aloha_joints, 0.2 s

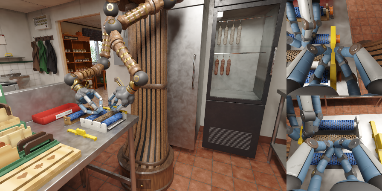R joints 61 10 -70 82 59 -77 50, 589 -48 67, 8 76 -65, 66 -53 -53, 5, tips 0 -17 178, 15 -3 178, 3 8 174, -8 -4 174. L joints -48 67 138 91 -44 -93 -32, 499 4 72, -7 -73 -68, -75 -41 52, 9, tips 0 13 176, 15 -6 176, 6 -16 173, -10 3 175. Torso joints 664. Base. Camera 1252 545 390, -88 -39 -26, -40 92 -3
[-0.837, 1.176, 2.408, 1.589, -0.766, -1.624, -0.560, 0.04, 0.000, 0.013, 0.176, 0.015, -0.006, 0.176, 0.006, -0.016, 0.173, -0.010, 0.003, 0.175, 1.072, 0.182, -1.221, 1.429, 1.033, -1.343, 0.868, 0.03, 0.000, -0.017, 0.178, 0.015, -0.003, 0.178, 0.003, 0.008, 0.174, -0.008, -0.004, 0.174, 0.664, 0.000, 0.000, 0.000]

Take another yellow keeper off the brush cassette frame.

[-0.837, 1.184, 2.402, 1.604, -0.771, -1.634, -0.558, 0.00, 0.000, -0.022, 0.146, -0.032, 0.003, 0.130, -0.002, 0.025, 0.136, 0.034, -0.002, 0.132, 1.055, 0.189, -1.216, 1.393, 1.058, -1.321, 0.843, 0.05, 0.000, -0.015, 0.177, 0.014, -0.001, 0.177, -0.001, 0.014, 0.177, -0.014, 0.001, 0.177, 0.663, 0.000, 0.000, 0.001]
